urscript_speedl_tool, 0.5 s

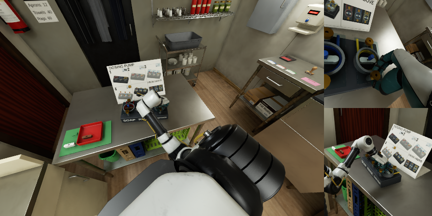R -13 577 478, -1 100 0, 47 1 88, 17, tips 13 29 124, 24 62 125, 7 61 125, -10 43 56, -22 42 51. Base. Head -40 50. Camera 683, 0 77 64, 100 0 0

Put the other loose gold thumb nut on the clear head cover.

speedl(in_tool([0.000, 0.000, -0.001, -0.01, 0.01, 0.78]), a=5)
rq_move(249)
set_thumb([0.003, 0.002, -0.002])
set_index([0.000, 0.000, 0.000])
set_middle([0.000, 0.000, 0.000])
set_ring([0.000, 0.000, 0.000])
set_little([0.000, 0.000, 0.000])
set_base([0.000, 0.000, 0.000])
set_head([0.00, 0.00])
